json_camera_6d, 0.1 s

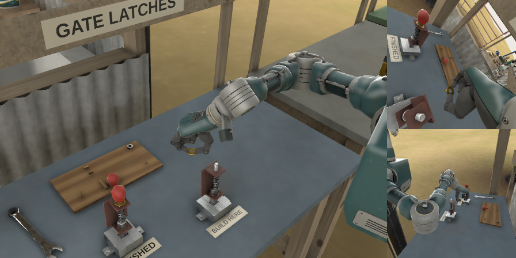R -6 61 1029, -3 70 71, -99 -14 9, 9, tips 18 30 107, 18 63 108, 6 45 65, -10 42 57, -22 41 52. Base. Camera 837, 5 -79 -61
{"arm": {"position": [-0.006, 0.061, 1.029], "rotation": [-0.161, 0.700, -0.696, -0.986, -0.137, 0.091], "gripper": 0.009, "thumb": [0.018, 0.030, 0.107], "index": [0.018, 0.063, 0.108], "middle": [0.006, 0.045, 0.065], "ring": [-0.010, 0.042, 0.057], "little": [-0.022, 0.041, 0.052]}, "base": [0.000, 0.000, 0.000]}

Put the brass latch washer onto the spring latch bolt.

{"arm": {"position": [0.018, 0.061, 1.007], "rotation": [-0.064, 0.671, -0.739, -0.997, -0.077, 0.017], "gripper": 0.000, "thumb": [0.018, 0.032, 0.104], "index": [0.019, 0.058, 0.106], "middle": [0.006, 0.045, 0.065], "ring": [-0.011, 0.041, 0.058], "little": [-0.021, 0.041, 0.052]}, "base": [0.000, 0.000, 0.000]}
